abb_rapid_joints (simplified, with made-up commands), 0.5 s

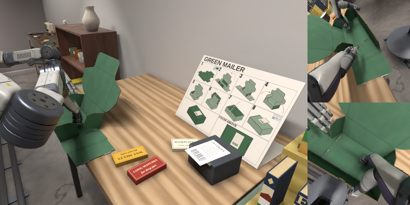R joints 44 43 -74 119 47 -76 77, 382 -89 845, -44 21 -87, 89 3 -45, 96, tips 15 -9 123, 21 104 125, 4 104 125, -12 105 121, -28 102 104. L joints 28 39 -38 99 68 -80 -52, 465 186 838, -1 17 -98, -5 98 17, 30, tips 55 -104 74, 27 -143 97, 4 -154 102, -18 -144 98, -40 -123 85. Torso joints 753. Base. Camera 209 -900 1293, 56 70 -44, 78 -63 0
T_ROB_R: MoveAbsJ [43.6,43.3,-73.9,118.7,46.8,-76.5,76.5], v10, fine, tool0;
T_ROB_R: g_MoveTo 96.0;
T_ROB_R: Set_thumb [15.3,-9.4,123.0];
T_ROB_R: Set_index [21.2,103.8,124.8];
T_ROB_R: Set_middle [3.9,104.4,125.4];
T_ROB_R: Set_ring [-12.5,105.3,121.4];
T_ROB_R: Set_little [-28.0,101.8,103.7];
T_ROB_L: MoveAbsJ [27.6,39.0,-38.4,99.3,68.1,-80.5,-51.9], v10, fine, tool0;
T_ROB_L: g_MoveTo 29.8;
T_ROB_L: Set_thumb [55.4,-103.6,74.3];
T_ROB_L: Set_index [27.0,-143.1,96.6];
T_ROB_L: Set_middle [4.3,-153.8,101.9];
T_ROB_L: Set_ring [-18.1,-144.4,97.7];
T_ROB_L: Set_little [-39.8,-123.3,84.9];
Set_torso [753.4];
Set_base [0.0,0.0,0.0];

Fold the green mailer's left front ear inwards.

T_ROB_R: MoveAbsJ [43.2,43.2,-74.0,117.4,48.3,-75.9,75.6], v20, fine, tool0;
T_ROB_R: g_MoveTo 95.6;
T_ROB_R: Set_thumb [14.5,-6.3,123.8];
T_ROB_R: Set_index [21.3,103.8,124.8];
T_ROB_R: Set_middle [4.9,108.3,124.4];
T_ROB_R: Set_ring [-15.5,108.5,121.3];
T_ROB_R: Set_little [-28.5,103.3,103.3];
T_ROB_L: MoveAbsJ [20.1,44.3,-33.9,110.3,67.7,-77.7,-44.0], v100, fine, tool0;
T_ROB_L: g_MoveTo 30.3;
T_ROB_L: Set_thumb [56.1,-103.2,74.4];
T_ROB_L: Set_index [27.1,-143.1,96.7];
T_ROB_L: Set_middle [4.2,-153.7,101.9];
T_ROB_L: Set_little [-39.7,-123.2,85.1];
